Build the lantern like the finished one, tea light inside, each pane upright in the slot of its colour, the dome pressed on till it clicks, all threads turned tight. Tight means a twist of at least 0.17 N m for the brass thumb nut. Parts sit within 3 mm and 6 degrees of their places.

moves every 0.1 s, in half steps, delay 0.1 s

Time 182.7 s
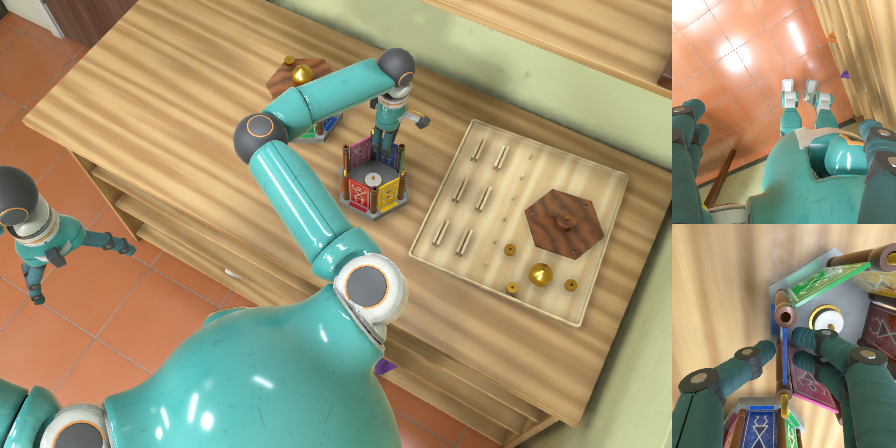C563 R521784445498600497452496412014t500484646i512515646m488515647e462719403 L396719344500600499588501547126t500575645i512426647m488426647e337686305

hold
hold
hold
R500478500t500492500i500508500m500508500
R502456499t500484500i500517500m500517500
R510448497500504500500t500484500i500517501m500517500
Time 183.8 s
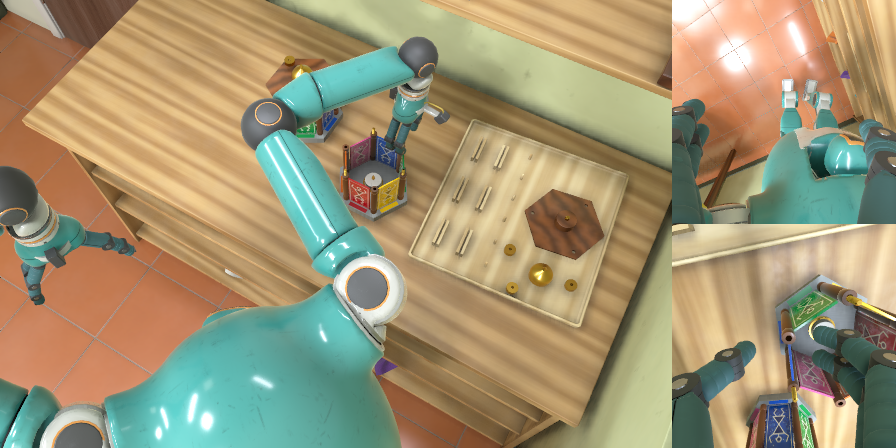C563 R539774438498600498440497420048t500467646i512533646m488532647e472713408 L396719344500600499588501547126t500575645i512426647m488426647e337686305

R618528452502520499500
R617532451502520499500
R617532451501520497500
R618532452501520497500
R617532451501520497500
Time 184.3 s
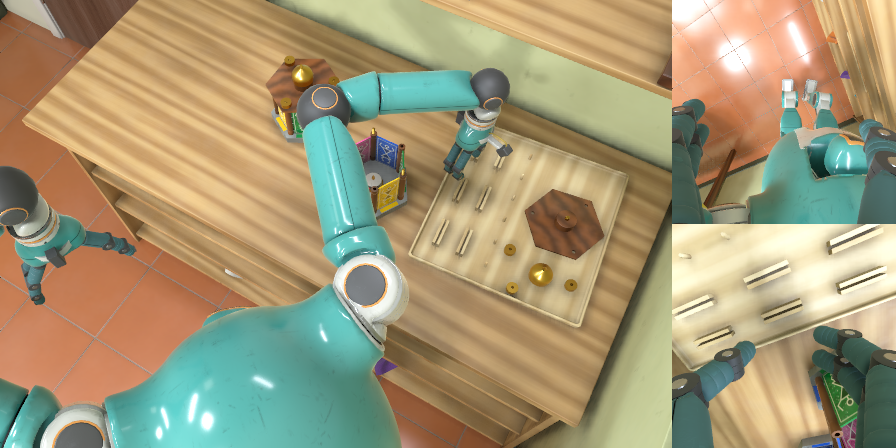C563 R568781426498600499427498431049t500467646i512533646m488532647e498718417 L396719344500600499588501547126t500575645i512426647m488426647e337686305

R617532451501520497500
R615530452501520497500
R617530451501518497500
R617532451502512499500
R612532454
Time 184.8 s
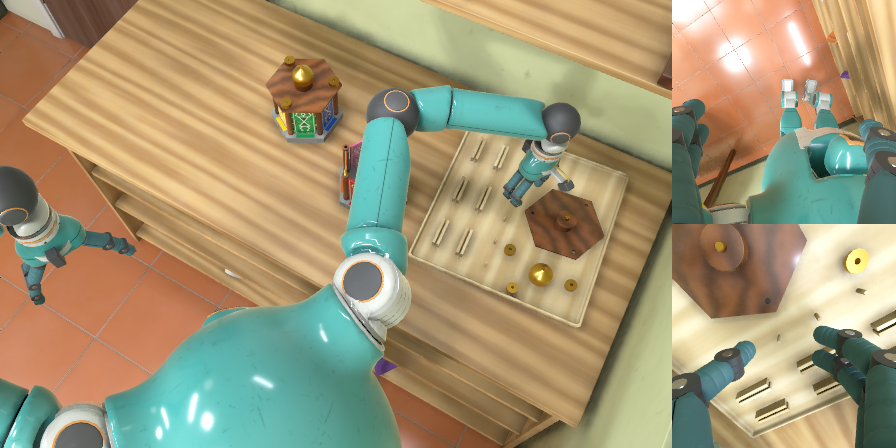C563 R600790413500600500416499445049t500467646i512533646m488532647e529724415 L396719344500600499588500547126t500575645i512426647m488426647e337686305

R590524464
R559514475
R530508487
R510502497
R500500500
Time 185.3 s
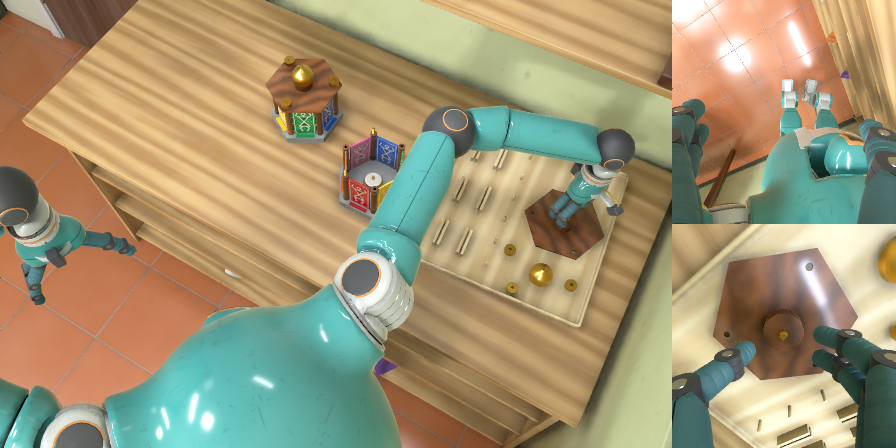C563 R617795406499600500416500446049t500467646i512533646m488532647e544727409 L396719344500600499588501547126t500575645i512426647m488426647e337686305

hold
R500502500
R500510500
R497520499
R497532499
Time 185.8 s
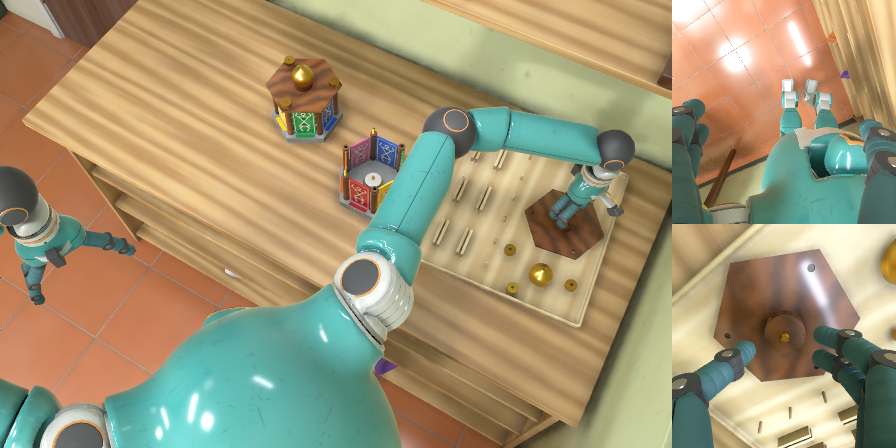C563 R617796406500600500416500446049t500467646i512533646m488532647e543727410 L396719344500600499588501547126t500575645i512426647m488426647e337686305

R499540498
R500536500
R500526500
R500514500
hold
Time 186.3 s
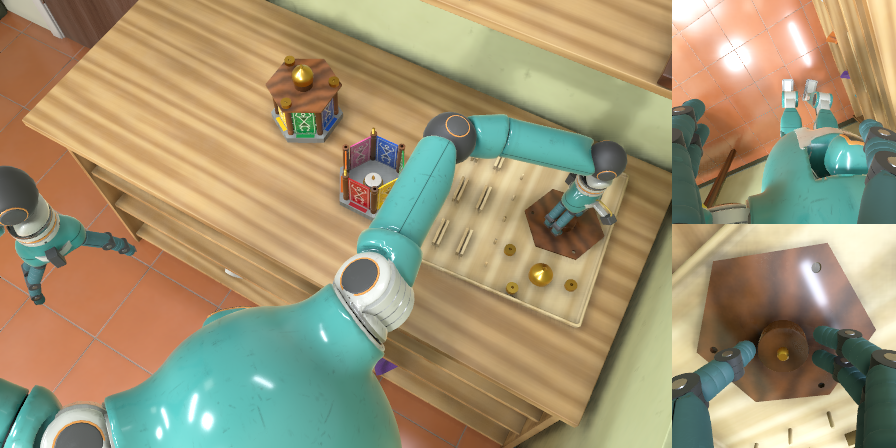C563 R617805406500600500416500446049t500467646i512533646m488532647e544731409 L396719344500600499588501547126t500575645i512426647m488426647e337686305

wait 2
Rt500506500i500495500m500495500
hold
Rt500506500m500495500
Rt500500499i500495500m500495500
Ri500495500m500499500
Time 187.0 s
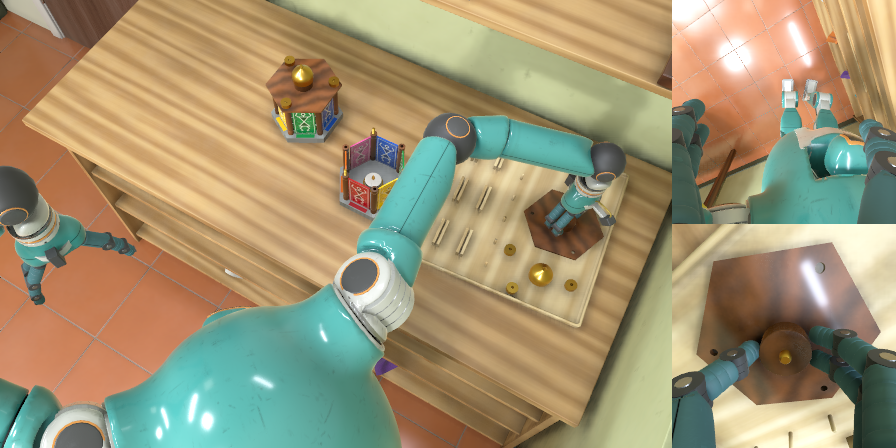C563 R617805406500600500416500446039t500471646i512528646m488528647e544731409 L396719344500600499588501547126t500575645i512426647m488426647e337686305

Ri500495500
Ri500495500
Rt500504499i500498499m500496499
Rt500512498i500494498m500491498
hold
R500490500t500512497i500492498m500491498
R498472501t500513496i500490497m500489497
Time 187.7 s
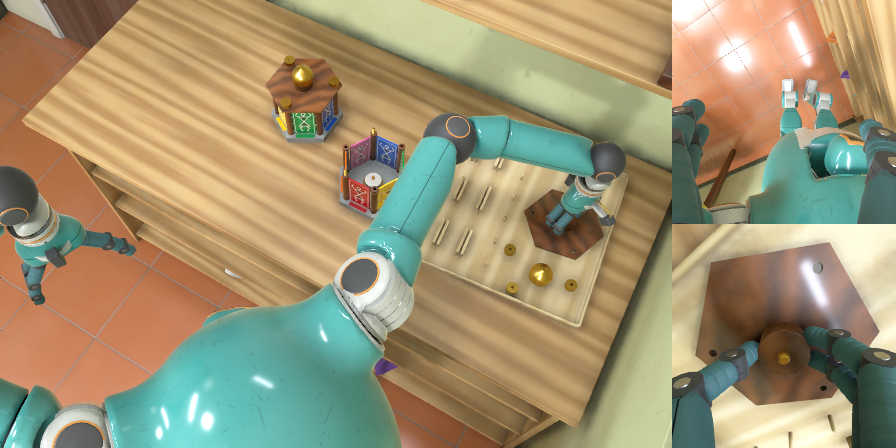C563 R617804406500600500416500446036t500472645i512524646m488526647e544731409 L396719344500600499588501547126t500575645i512426647m488426647e337686305

R487458505500498500500t500514496i500489497m500488497
R467454510500494500500t500515496i500488497m500487497
R438452517500488500500t500517495i500486496m500485496
R412450523500480500500t500519494i500485496m500484496
R396450528500474500500t500521493i500484495m500482495
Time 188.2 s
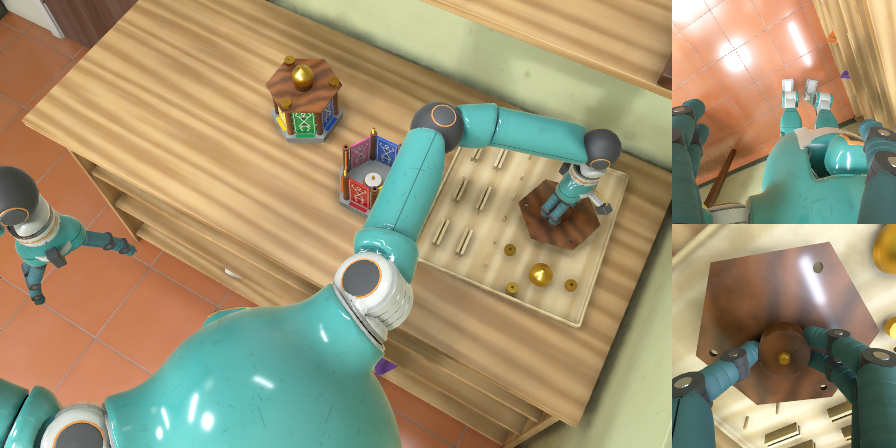C563 R605792409500600501421500439035t500472645i512523646m488525647e530724414 L396719344500600499588501547126t500575645i512426647m488426647e337686305

R392450528498472501500
R393450527498470501500
R393450527500472500500
R392448528500472500500
R390448529498472501500
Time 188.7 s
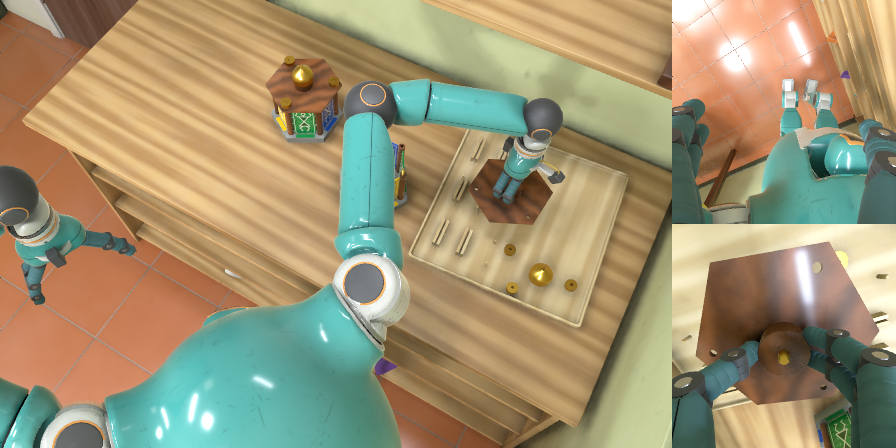C563 R578780416501600501438501422034t500472645i512523646m488525647e500715416 L396719344500600499588501547126t500575645i512426647m488426647e337686305

R392450528498472501500
R392450528498472501500
R399458526499474503500
R410468524499476503500
R408480525500476500500
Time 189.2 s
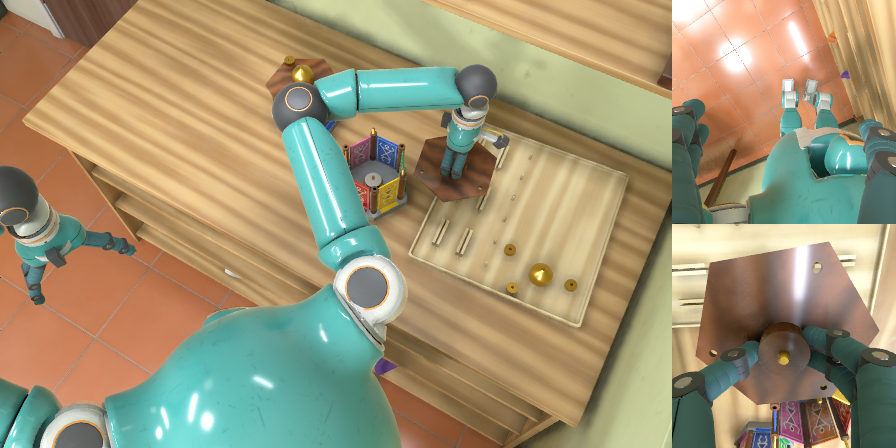C563 R549767423500600500460500408034t500472645i512523646m488525647e474709408 L396719344500600499588501547126t500575645i512426647m488426647e337686305

R396490528500474500500
R387496529498474501500e418498446
R387496529499474503500
R404502526501478502500
R429512518500482500500
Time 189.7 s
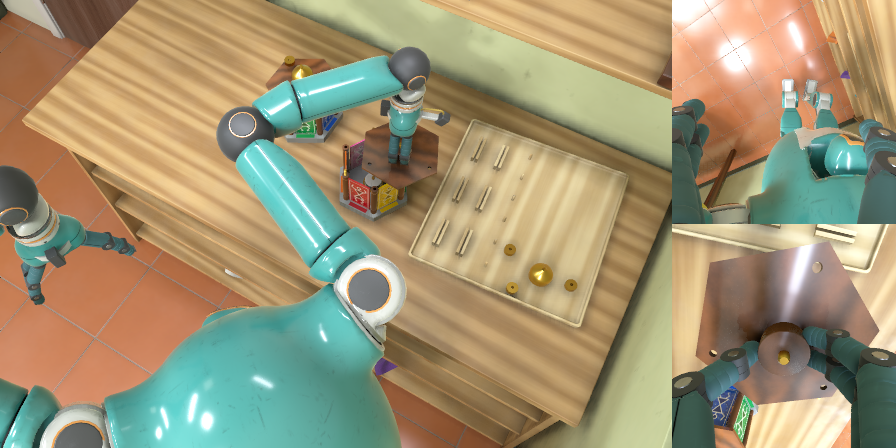C563 R519765431500600500485500401034t500472645i512523646m488525647e453710394 L396719344500600499588501547126t500575645i512426647m488426647e337685305

R458522511500488500500
R482528506
R498524501
hold
R500502500
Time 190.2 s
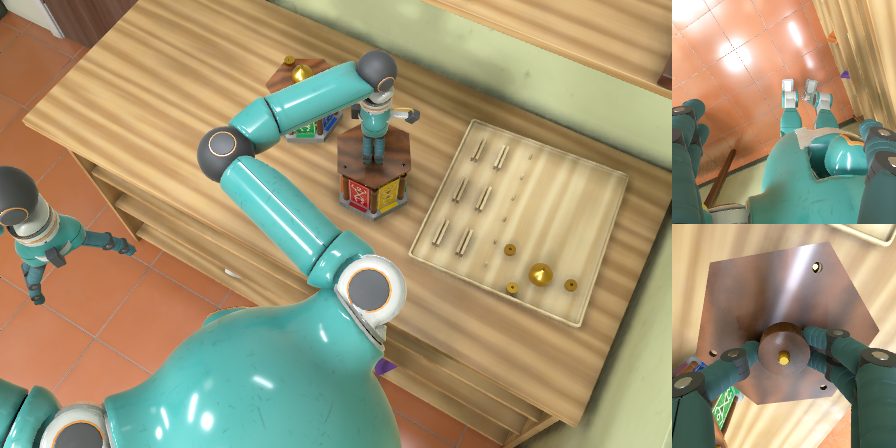C563 R513770432501600500490500400034t500472645i512523646m488525647e449713392 L396719344500600499588501547126t500575645i512426647m488426647e337686305

hold
hold
R502500499499500503500
R502502499500502504500
R503502501
R502502499499502503500
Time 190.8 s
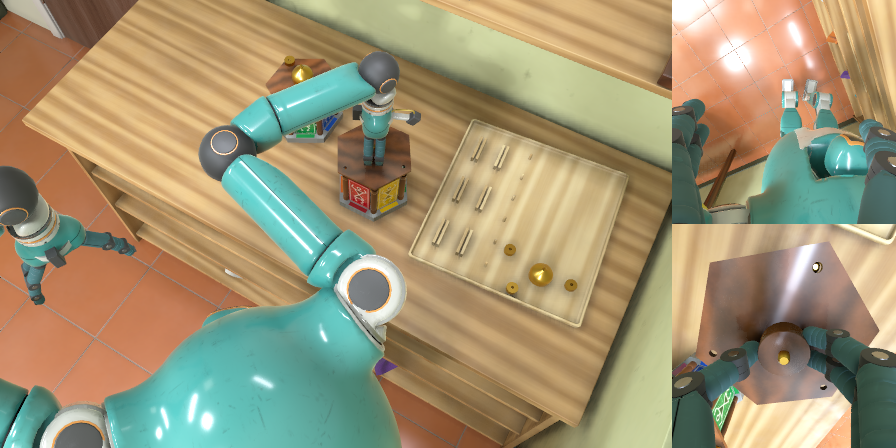C563 R513770432498600500489500401034t500472645i512523646m488525647e450713392 L396719344500600499588501547126t500575645i512426647m488426647e337686305

R502502499
R500504500
R500506500
R500508500
R500510500
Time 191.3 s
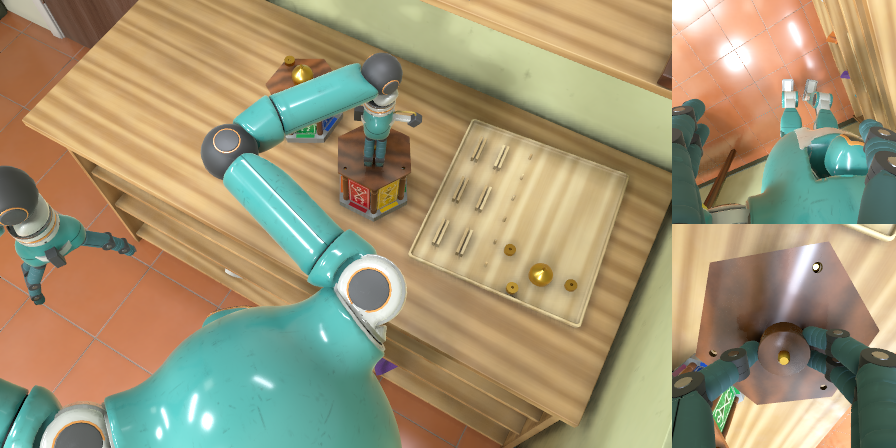C563 R513772432498600500489500401034t500472645i512523646m488525647e451714393 L396719344500600499588501547126t500575645i512426647m488426647e337686305

R500510500
R500510500
R500510500
R500510500
R500510500
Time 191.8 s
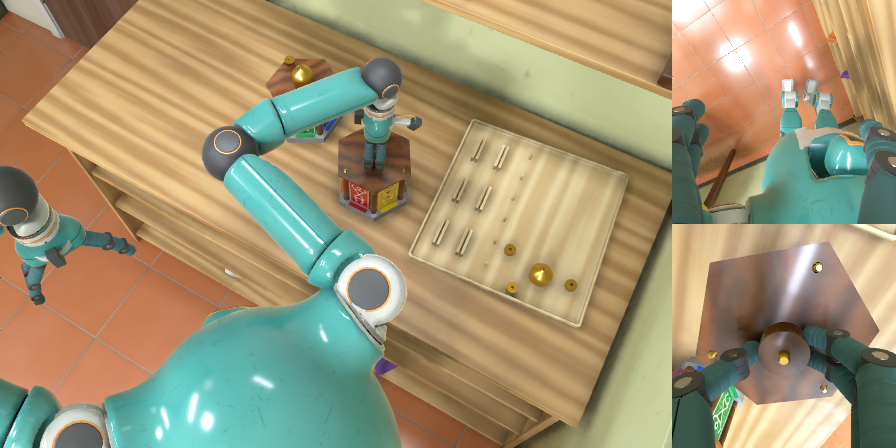C563 R513775432497600500489500401034t500472645i512523646m488525647e451715393 L396719344500600499588501547126t500575645i512426647m488426647e337686305

R500508500
R500506500
hold
hold
Rt500516495i500488497m500487496
Rt500506499i500496499m500495499
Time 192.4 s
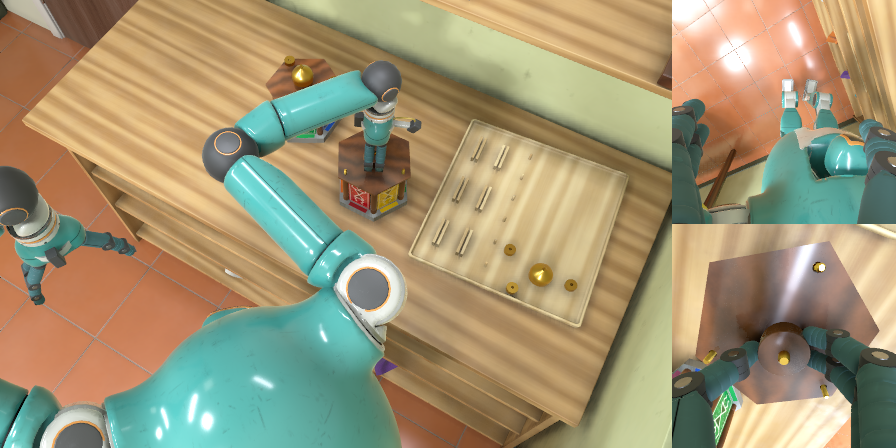C563 R513776432498600500489500401039t500470645i512525646m488527647e451716393 L396719344500600499588501547126t500575645i512426647m488426647e337685305

Rt500499500i500501500m500501500
Rt500498500i500502500m500502500
Rt500497500i500503500m500503500
Rt500496500i500504500m500504500
Rt500495500i500507500m500506500
Rt500498500m500504500
Rt500499500
hold
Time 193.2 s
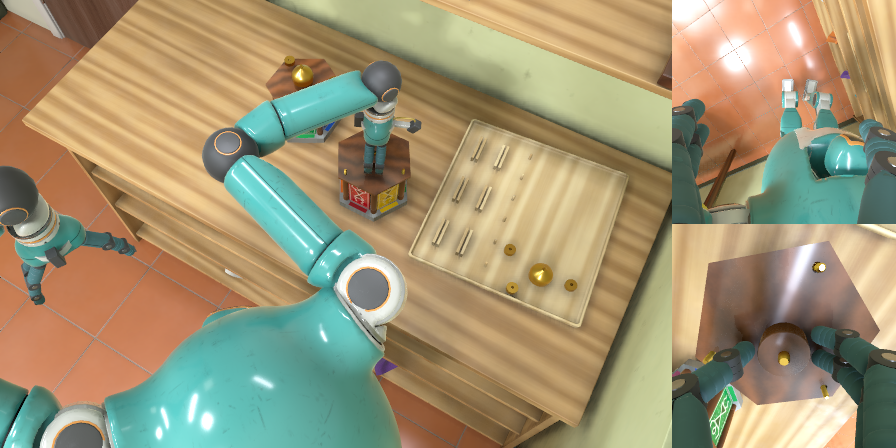C563 R513776432498600500489500401049t500466645i512532646m488532647e451716393 L396719344500600499588501547126t500575645i512426647m488426647e337686305

R500496500
R500478500
R502460499
R509454495
R519462489
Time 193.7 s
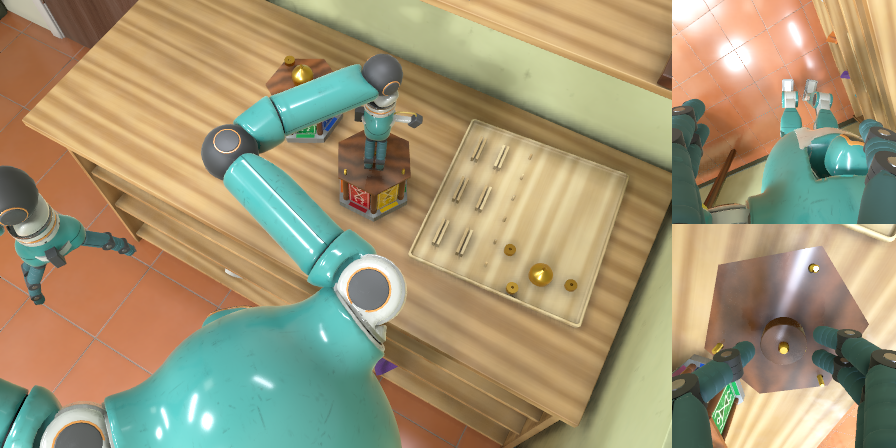C563 R515768431498600500489500401049t500466645i512533646m488532647e451712393 L396719344500600499588501547126t500575645i512426647m488426647e337685305

R545486474499500498500
R573510458e536492530
R592528447e549498541
R601536439e563506549
R603542438501500497500e576512551
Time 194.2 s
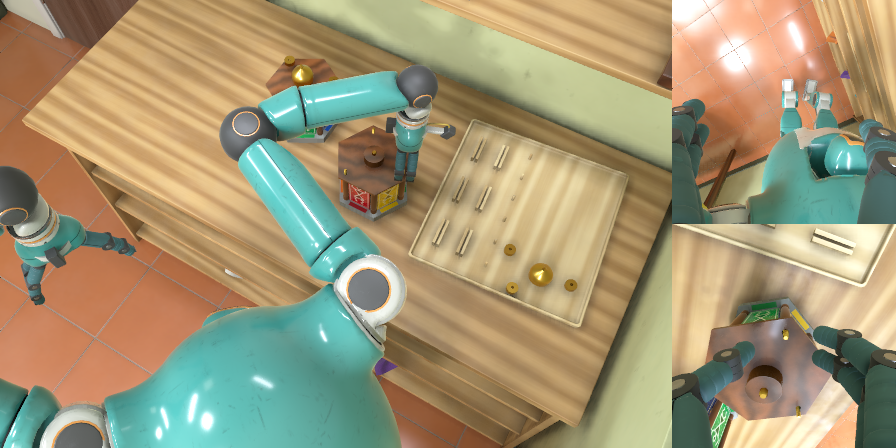C563 R537773418498600500489500401049t500466645i512533646m488532647e463711402 L396719344500600499588501547126t500575645i512426647m488426647e337685305

R601546439
R602548441
R602548441
R601548439499500498500
R601548439
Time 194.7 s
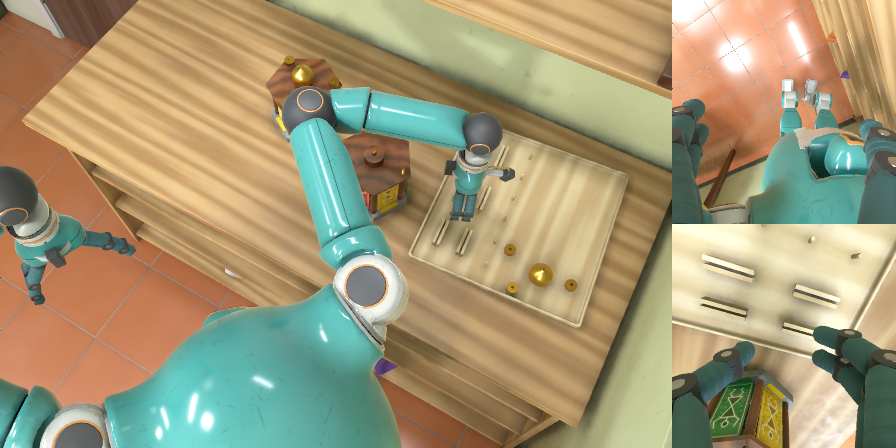C563 R562785404499600500489500401049t500466645i512533646m488532647e489717415 L396719344500600499588501547126t500575645i512426647m488426647e337686305

R600548442501500497500
R597546444
R577536453
R551524468
R526512485
